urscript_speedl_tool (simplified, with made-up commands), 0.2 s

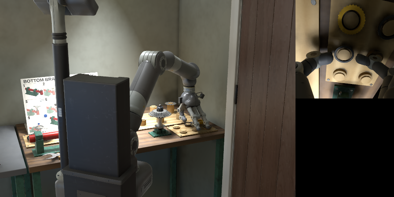R 216 664 1918, 0 100 0, 51 0 -86, 45, tips 0 -36 158, 30 124 157, 0 33 160, -30 125 157. Base. Camera 683, 0 26 96, 100 1 0

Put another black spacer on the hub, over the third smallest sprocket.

speedl(in_tool([0.001, 0.001, 0.011, 0.00, 0.00, 0.00]), a=5)
rq_move(179)
set_thumb([0.000, 0.000, 0.000])
set_index([0.000, 0.000, 0.000])
set_middle([0.000, 0.000, 0.000])
set_ring([0.000, 0.000, 0.000])
set_base([0.000, 0.000, 0.00])
